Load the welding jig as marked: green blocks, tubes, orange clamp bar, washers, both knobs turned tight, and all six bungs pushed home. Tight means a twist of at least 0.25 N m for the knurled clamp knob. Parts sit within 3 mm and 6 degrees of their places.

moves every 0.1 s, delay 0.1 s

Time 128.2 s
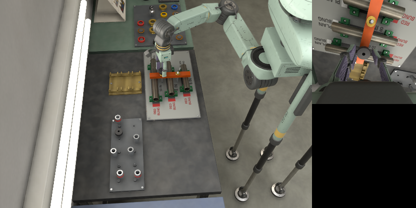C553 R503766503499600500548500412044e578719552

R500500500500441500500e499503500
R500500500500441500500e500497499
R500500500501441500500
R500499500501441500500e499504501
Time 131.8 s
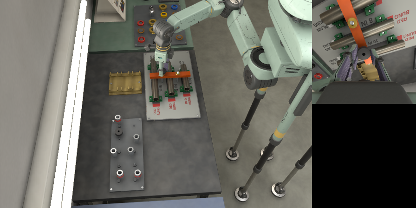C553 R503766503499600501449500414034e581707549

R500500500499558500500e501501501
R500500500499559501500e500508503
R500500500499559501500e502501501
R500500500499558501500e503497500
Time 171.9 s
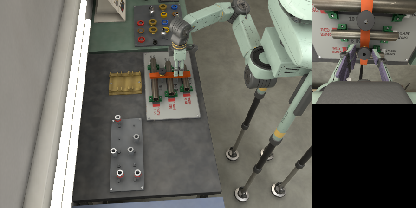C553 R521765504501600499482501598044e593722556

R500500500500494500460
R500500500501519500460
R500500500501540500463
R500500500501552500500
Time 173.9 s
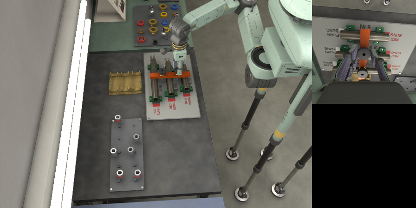C553 R523765504504600500493500400034e597707552

R495500499502559502500e499503501
R495500500502560502500e500502501
R495500500503559501500e498500500
R495500501503559501500e499497499
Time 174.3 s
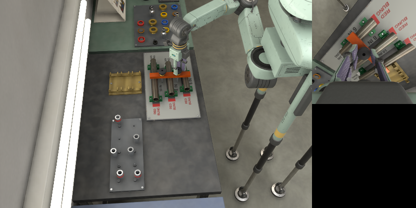C553 R522765503503600499422501438034e597708553

R496500501502559501500e499499499
R496500501502559501500e500496499
R497500501502559500500e501491497
R497500502502558500500e500496499
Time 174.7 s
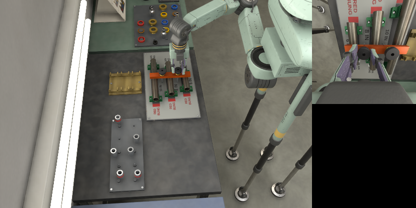C553 R522765503502600499401502515034e597706552

R498500502501549500500
R498500501501537500500e502491497
R499500501501521500500
hold
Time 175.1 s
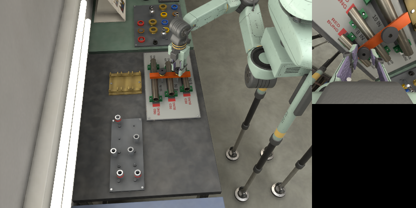C553 R522765504501600499423502564034e598703551

hold
hold
R499500501501487500510
R499500501500473501500
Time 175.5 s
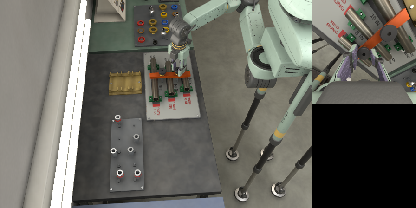C553 R522765504502600499420502560036e598704551

R500500501500458500500e494520507
R500500500500448500500
R500500500500442500500
R500500500499442500500
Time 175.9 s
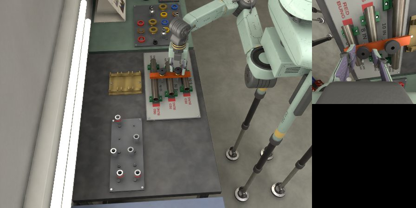C553 R521765504501600500400501497044e595712554

R500500500499441500500
R500500500499443500500e497507501
R500500500500443500500
R501500500500442500500e500497499
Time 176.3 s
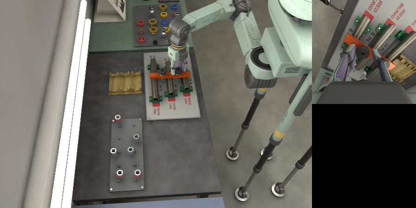C553 R521765504502600500435501424044e594718555

R500500500499442500500e499501500
R500500500499442500500e502494499
R500500500499442500500
R500500500500442500500e500499500
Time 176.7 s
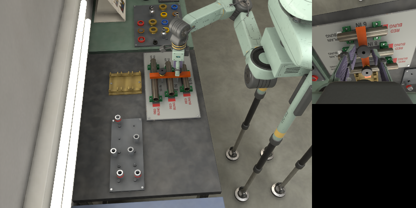C553 R522765504502600500511500401044e593717555

R500500500499442500500e500500500
R500500500499441500500e500501500
R500500500499442500500e500501500
R500500500500441500500e500500500
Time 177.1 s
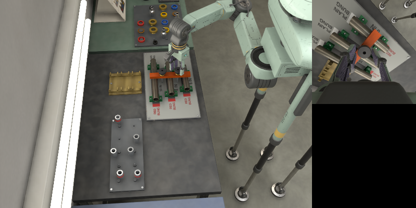C553 R521765504501600500581499441044e593718555

R500500500500442500500e501495499
R500500500499442500500
R500500500499441500500e501497499
R500500500499442500500
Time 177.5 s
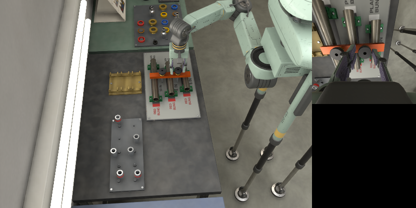C553 R521765504501600500598499519044e594718556

R500500500500441500500e501498500
R500501500499442500500e501500500
R500500500500442500500e500501500
R500500500499442500500e501500500
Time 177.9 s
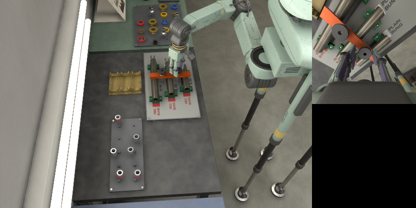C553 R522765504501600500553500585044e594718556

R500500500499441500500
R500500500500443500500
R500500500500452500500
R499500500500465500460
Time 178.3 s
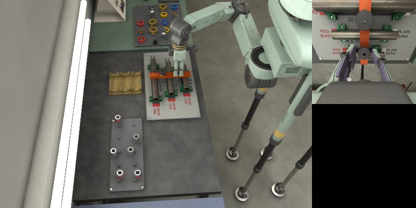C553 R521765504500600500478500598044e592723556

R500500500500492500460
R500500500500518500460e504490499
R500500500501540500462
R500500500501552500500
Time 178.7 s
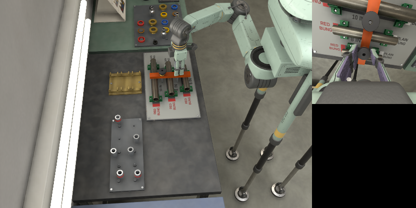C553 R521765504500600500483500599034e592723556

R500500499501558500500
R500500499500559500500
R500500499500559500500e507474493
R500500498501559500500
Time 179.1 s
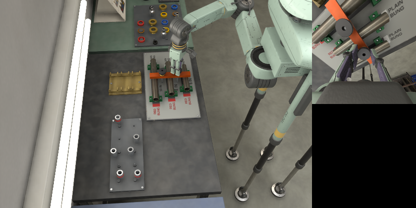C553 R522765505501600500567499574034e596712554

R500500497501559500500e502484495
R499500497501559500500e499492497
R499500497500558500500e497498499
R498500497500559500500e498497499
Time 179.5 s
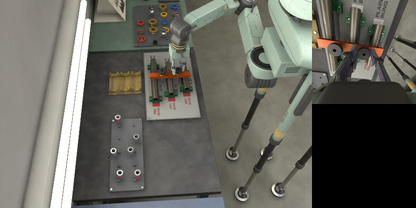C553 R522765505501600501600499499034e597707553

R498500497500558500500e497500500
R497500497500559501500e498499499
R496500497500559501500e497501500
R496500497500559501500e498499499
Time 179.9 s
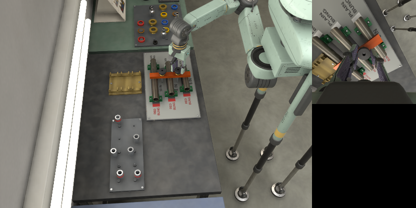C553 R523765505503600501567499426034e597707553

R496500497501558502500e498501500
R495500498501558502500e499500500
R495500498501557502500e499505502
R495500499501558502500e500500500
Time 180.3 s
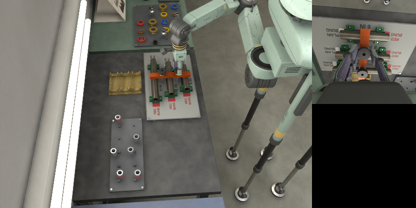C553 R523765504503600500492500400034e597707553

R495500499502559502500e499503501
R495500500502558501500e500497499
R495500500502559501500e498501500
R496500501502559501500e500495498
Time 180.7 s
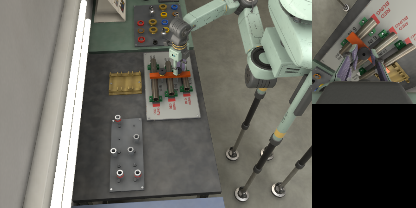C553 R522766504503600499422501438034e597708553

R496500501502560501500e498501500
R496500501502559500500e499495498
R497500501502558500500e498500500
R497500501502557500500e500496499
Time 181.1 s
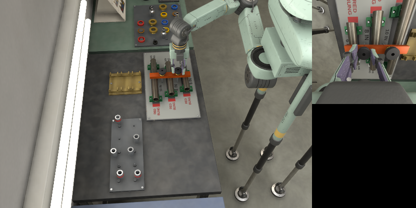C553 R522766503501600499401502517034e597707553

R498500501501548500500
R498500501501536500500
R499500501501521500500
hold
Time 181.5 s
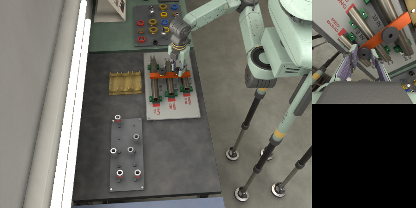C553 R522766504501600499424502564034e598703551

hold
hold
R499500501500487500510
R499500501500473500500
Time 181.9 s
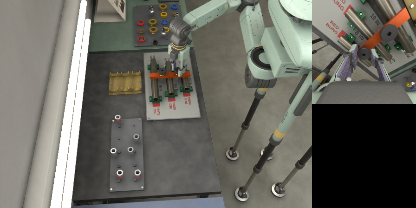C553 R522766504501600499421502561034e598703551

R499500501500458500500e495521508
R500500500500448500500
R500500500499443500500
R500500500499441500500
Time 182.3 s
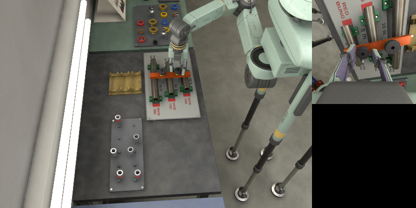C553 R521766504502600499400502497044e595712554

R500500500499441500500
R501500499500441500500e496509502
R500500500500443500500e498504501
R500500500499442500500e500499500
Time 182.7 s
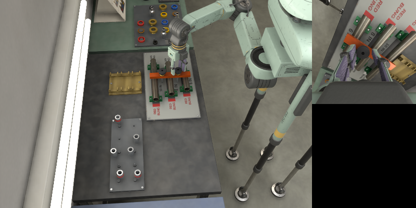C553 R521765504502600500434501425044e593717555

R500500500499442500500e500501500
R500500500499441500500e499504501
R500500500499442500500e500500500
R500500500499442500500e500499500
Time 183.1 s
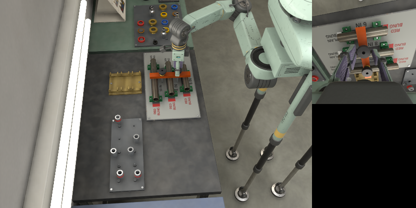C553 R521766504502600500511500401044e593718555

R500500500500441500500e501495499
R500500500499442500500
R500500500499442500500e501497499
R500500500499442500500
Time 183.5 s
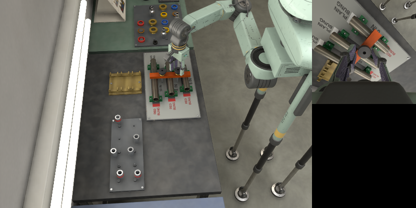C553 R521766504502600500580499440044e593718556

R500500500500441500500e501498500
R500500500499441500500e501500500
R500500500499441500500e500501500
R500500500499441500500e501500500
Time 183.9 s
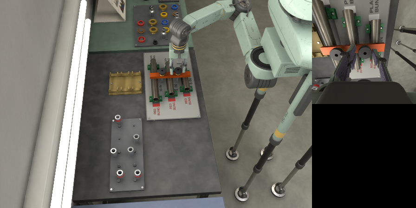C553 R521765504501600500598499519044e593718556

R500500500499441500500e500501500
R500500500500442500500e501496499
R500500500499442500500e499502500
R500500500499441500500e502498500
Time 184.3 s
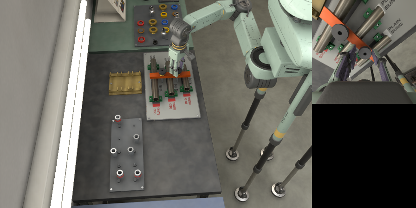C553 R521765504501600500561499579044e594718556

R500500500499441500500e500503501
R500500500500444500500
R500500500500452500500
R500501500500465500460
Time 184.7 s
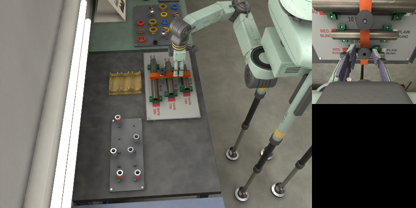C553 R521765504501600500477500597044e593722556

R500500500500491500460
R500500500500516500460
R500500500500537500462
R500500500501548500500e506478496
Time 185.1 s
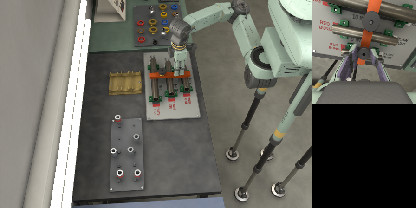C553 R521766504501600500481500598034e592723556

R500500499501553500500
R500500499501554500500
R500500499500553500500
R500500498501554500500
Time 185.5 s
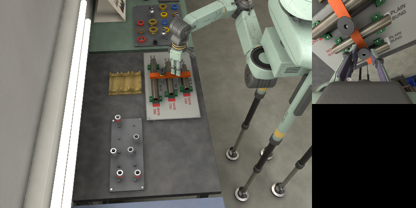C553 R522766504501600500560499580034e596712554

R500500498501554500500
R499500497500555500500e501491497
R497500499500555501500e500498499
R497500500500554501500e499503501
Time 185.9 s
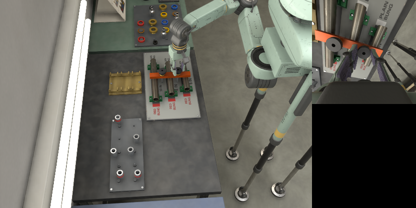C553 R522766504502600500598498518035e596707553

R497500501501555501500
R498500499501555501500e499501500
R497500499501555501500e499499499
R498500500501553501500e499506502
